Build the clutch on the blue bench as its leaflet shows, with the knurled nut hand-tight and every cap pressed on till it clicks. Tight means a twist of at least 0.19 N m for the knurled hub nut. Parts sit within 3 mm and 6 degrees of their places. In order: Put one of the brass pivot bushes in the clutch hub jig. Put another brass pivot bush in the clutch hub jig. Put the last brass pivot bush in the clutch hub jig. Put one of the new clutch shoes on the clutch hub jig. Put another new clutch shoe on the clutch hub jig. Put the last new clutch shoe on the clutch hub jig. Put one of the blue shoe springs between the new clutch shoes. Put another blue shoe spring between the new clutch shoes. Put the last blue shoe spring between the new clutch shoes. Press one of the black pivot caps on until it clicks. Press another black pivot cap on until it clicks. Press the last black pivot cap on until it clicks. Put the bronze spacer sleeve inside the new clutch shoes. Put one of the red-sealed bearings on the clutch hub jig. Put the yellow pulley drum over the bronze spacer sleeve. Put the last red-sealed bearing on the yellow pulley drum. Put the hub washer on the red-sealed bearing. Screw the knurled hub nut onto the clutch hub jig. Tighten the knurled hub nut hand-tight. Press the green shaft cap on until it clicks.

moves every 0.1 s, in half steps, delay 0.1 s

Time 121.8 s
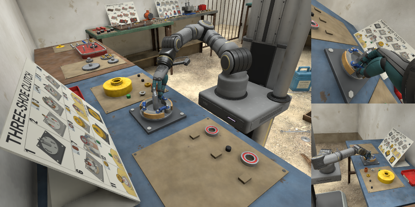C532 R498585399491596473452472417008t513531604i520551606m506552605e558551498

R497494500t500498500i500502500m500503500
R499488501i500502500
R496472513501502499500t500498500
R489460529503504497500t500497500i500502499m500499500
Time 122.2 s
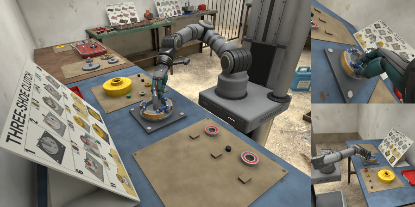C532 R497584399491596473452472417013t512529604i521553606m506555605e558551498

R476464563507508496500e519514512
R467480593511510497500t500497501e526522516
R457494614514512494500
R456504621515514493500i499500500
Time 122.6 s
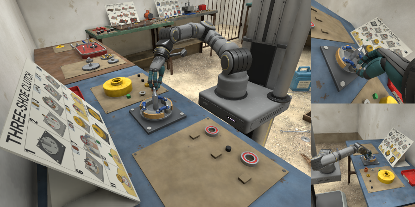C532 R494579409491597477448476418016t512526604i521555605m506554605e561553500

R455508623518516492500
R456510621518516492500i500499500
R456508621518516492500e513502504
R456510621515516493500
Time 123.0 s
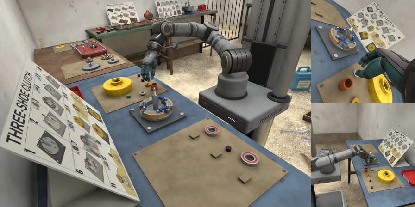C532 R487580431494599487440486421017t512525605i520555605m506554605e566554502

R456514621515514493500
R457518614514514491500
R465526591513510493500
R476528566510508496500
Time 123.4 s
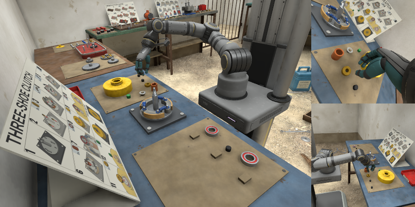C532 R478583455499600496432497427017t512525605i520554605m506554605e566555502

R487524534
R495514514
hold
R499502499
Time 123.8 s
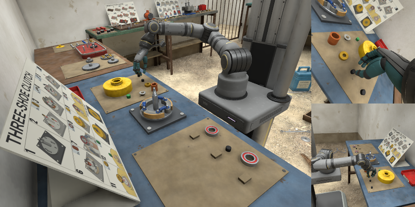C532 R476587462500600500430500429017t512525605i520554605m506554605e566555502

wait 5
R500500497
hold
hold
hold
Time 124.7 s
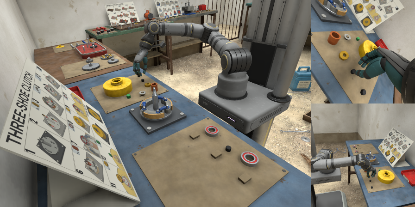C532 R476587461500600500430500429017t512525605i520554605m506554605e566555502

R497514500t501498500i500502500m500502500
R496530504t501497500i500503500
R497540503m500502500e500522506
R499540501
R499532499
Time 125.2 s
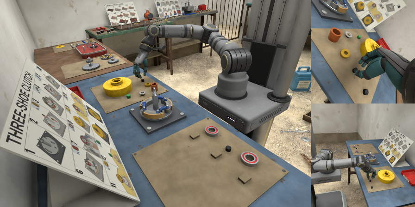C532 R476591462500600500430500428021t513522605i520556605m506556605e566557503

R499522499
hold
hold
hold
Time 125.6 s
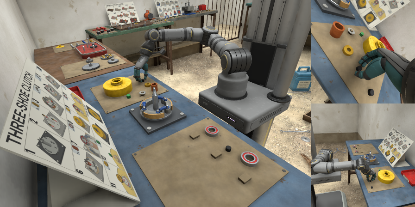C532 R476596462500600500430500429022t513522605i520557605m506556605e567559503

Rt500505500i500498500m500497500
Rt500507500i500495500m500495500
R500502500m500495500
Rt500506500i500495500m500495500
Rt500506500i500495500m500495500
